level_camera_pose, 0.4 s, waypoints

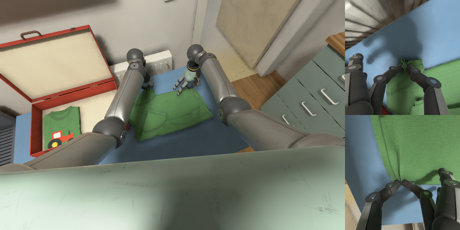R 102 736 539, -1 100 -6, -93 -3 -36, 0, tips 0 -13 145, 23 82 143, 0 5 147, -23 87 141. L -158 722 522, 0 100 6, 98 1 -18, 1, tips 0 15 145, 23 -89 140, 0 -3 147, -23 -88 140. Base. Head -5 64. Camera 760, 0 90 44, 100 0 0
R526684385499600494407497464000t500500500i500500500m500500500r500500500 L460680381500600506598501482001t500500500i500500500m500500500r500500500 B500500500 E500500

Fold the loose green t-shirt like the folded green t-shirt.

R526682385498600501407498464000t500510496i500496502m500483491r500497501 L462674377501599511599500489001t500488495i500508503m500518490r500510505
